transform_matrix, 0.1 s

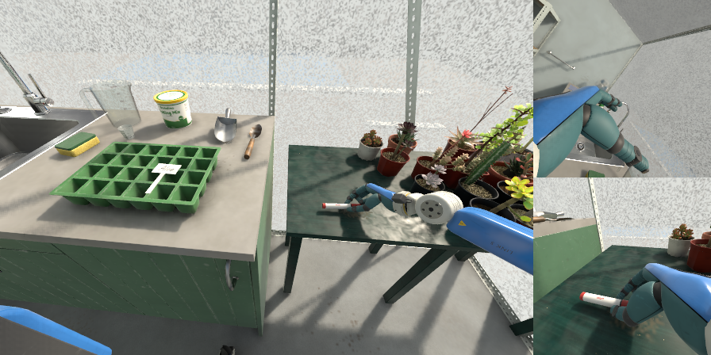R 586 -208 787, -1 69 -73, 100 1 0, 3, tips 16 34 123, 17 60 124, 6 44 65. L 410 508 1312, 99 14 -7, 12 -97 -20, 96, tips 15 12 123, 21 -106 124, 4 -106 125. Base. Head 6 41. Camera 136 9 1282, 75 8 -66, 11 -99 0
right matrix: -0.009 1.000 -0.011 0.586 0.727 0.014 0.686 -0.208 0.686 -0.002 -0.727 0.787; gripper: 0.003; thumb: 0.016 0.034 0.123; index: 0.017 0.060 0.124; middle: 0.006 0.044 0.065
left matrix: 0.095 0.120 0.988 0.410 -0.187 -0.973 0.136 0.508 0.978 -0.197 -0.070 1.312; gripper: 0.096; thumb: 0.015 0.012 0.123; index: 0.021 -0.106 0.124; middle: 0.004 -0.106 0.125
base: 0.000 0.000 0.000
head: 0.107 0.722

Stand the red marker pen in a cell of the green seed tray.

right matrix: -0.010 1.000 -0.012 0.586 0.727 0.016 0.686 -0.208 0.687 -0.002 -0.727 0.809; gripper: 0.000; thumb: 0.017 0.046 0.120; index: 0.018 0.048 0.121; middle: 0.006 0.045 0.063
left matrix: 0.093 0.120 0.988 0.410 -0.187 -0.973 0.136 0.508 0.978 -0.197 -0.068 1.313
